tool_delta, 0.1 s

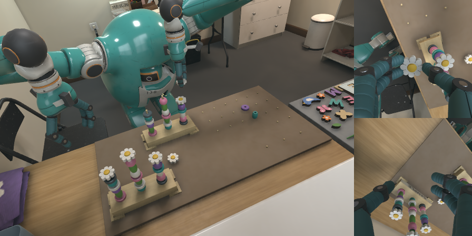R -312 366 402, 0 100 1, 40 -1 92, 60, tips 0 -39 145, 12 38 147, -12 38 146. L -31 392 659, 1 100 0, -3 0 -100, 28, tips 0 23 145, 12 -22 146, -12 -23 146. Base. Camera 581, -8 65 75, 99 12 0

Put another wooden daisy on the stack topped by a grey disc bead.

R500500500500500500501t500500500i500500500m500500501 L457529480500499484485t500483494i500514496m500514496 B500500500
